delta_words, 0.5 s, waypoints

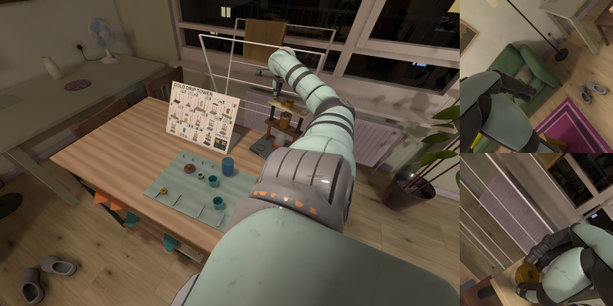R 203 415 756, 0 100 0, 40 0 92, 20, tips 11 22 104, 21 54 105, 5 55 105. L -562 170 -152, 0 100 0, 89 0 -45, 81, tips 13 10 103, 18 -89 104, 3 -90 105. Base. Head -63 46. Camera 698, 0 72 69, 100 0 0

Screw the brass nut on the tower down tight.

R down 1 cw 29 close 15t506530487i497485495m500482492 L left 1 B500500500 E501500
